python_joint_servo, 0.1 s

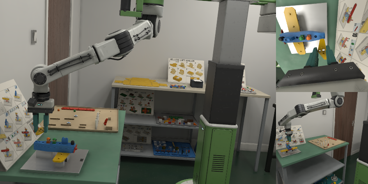R joints -76 79 113 59 -92 -65 98, 744 393 117, -1 0 -100, 99 12 -1, 28. Torso joints 608. Base. Camera 383 1546 528, -2 -98 -20, -100 0 7
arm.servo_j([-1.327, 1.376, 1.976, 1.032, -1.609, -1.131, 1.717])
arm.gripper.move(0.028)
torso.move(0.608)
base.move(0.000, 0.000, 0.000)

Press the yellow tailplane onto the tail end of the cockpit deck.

arm.servo_j([-1.311, 1.351, 1.957, 0.895, -1.633, -1.133, 1.943])
arm.gripper.move(0.000)
